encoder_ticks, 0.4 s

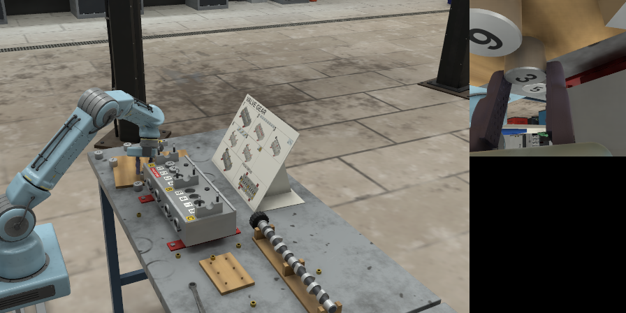R joints -9 43 30 85 -58 96 138, 535 200 44, -20 -33 -92, 86 -50 0, 32. Torso joints 438. Base. Camera 71 -1447 922, 40 81 -43, 90 -44 1
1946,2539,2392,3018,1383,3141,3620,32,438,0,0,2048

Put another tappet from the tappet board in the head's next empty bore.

1945,2537,2391,3017,1383,3144,3618,1,438,0,0,2048
